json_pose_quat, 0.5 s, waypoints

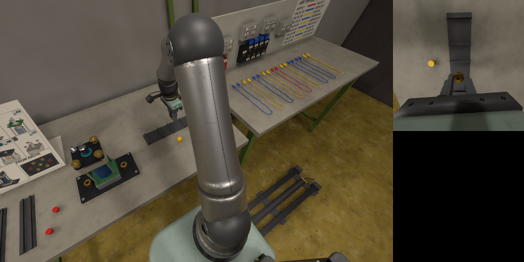R 535 -94 86, 0 0 -100, 100 8 0, 23. Base. Camera -3 110 678, 53 -33 -78, -53 -85 0
{"arm": {"position": [0.535, -0.094, 0.086], "rotation": [0.000, 0.680, 0.734, 0.003], "gripper": 0.023}, "base": [0.000, 0.000, 0.000]}

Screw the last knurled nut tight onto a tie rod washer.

{"arm": {"position": [0.518, 0.028, 0.158], "rotation": [0.003, 0.436, 0.900, 0.003], "gripper": 0.000}}
